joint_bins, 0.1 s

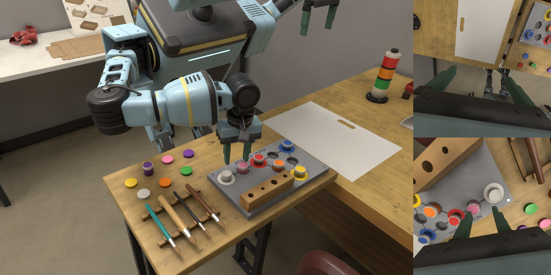R joints 122 33 -86 102 -88 95 -91, 504 -136 64, 0 -2 -100, -34 -94 2, 44. L joints 8 126 60 111 134 -103 52, 367 286 316, 0 0 -100, 0 -100 0, 110. Torso joints 357. Base. Camera 989 -564 610, -67 45 -59, 56 83 0

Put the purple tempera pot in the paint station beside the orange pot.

127 142 129 142 129 129 129 103 128 127 128 128 128 128 128 255 128 128 128 128
